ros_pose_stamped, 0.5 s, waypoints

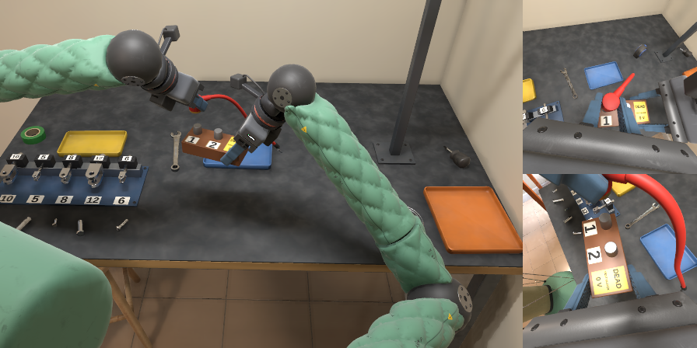R 678 -67 991, 7 57 -82, 99 -12 0, 60. L 701 17 1082, 61 -23 -76, -36 -93 -1, 27. Camera -53 -269 1601, 73 14 -67, 20 -98 1
right_pose: {position: {x: 0.6775, y: -0.0669, z: 0.9915}, orientation: {x: -0.715, y: -0.632, z: -0.224, w: 0.198}}
right_gripper: {position: 0.0598}
left_pose: {position: {x: 0.7008, y: 0.0169, z: 1.0824}, orientation: {x: 0.923, y: -0.172, z: 0.340, w: 0.059}}
left_gripper: {position: 0.0273}

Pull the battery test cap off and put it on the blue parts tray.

right_pose: {position: {x: 0.6338, y: -0.0954, z: 0.8694}, orientation: {x: -0.717, y: -0.634, z: -0.216, w: 0.192}}
right_gripper: {position: 0.0498}
left_pose: {position: {x: 0.8292, y: -0.0099, z: 1.0634}, orientation: {x: 0.894, y: -0.278, z: 0.335, w: 0.103}}
left_gripper: {position: 0.0000}
